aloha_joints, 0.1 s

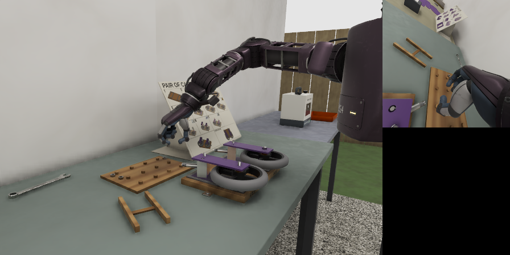R joints 104 47 -119 110 65 -39 46, 519 -116 102, 0 0 -100, 86 51 0, 13, tips 14 21 90, 14 57 91, 5 37 63, -8 34 56, -18 33 50. Torso joints 641. Base. Camera 359 589 307, 15 -97 -21, -99 -16 1
[1.811, 0.828, -2.076, 1.929, 1.128, -0.689, 0.805, 0.16, 0.014, 0.021, 0.090, 0.014, 0.057, 0.091, 0.005, 0.037, 0.063, -0.008, 0.034, 0.056, -0.018, 0.033, 0.050, 0.641, 0.000, 0.000, 0.000]

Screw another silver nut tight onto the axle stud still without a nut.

[1.813, 0.836, -2.075, 1.940, 1.121, -0.692, 0.811, 0.16, 0.014, 0.021, 0.090, 0.014, 0.057, 0.091, 0.005, 0.037, 0.063, -0.008, 0.034, 0.056, -0.018, 0.033, 0.050, 0.641, 0.037, 0.017, 0.055]
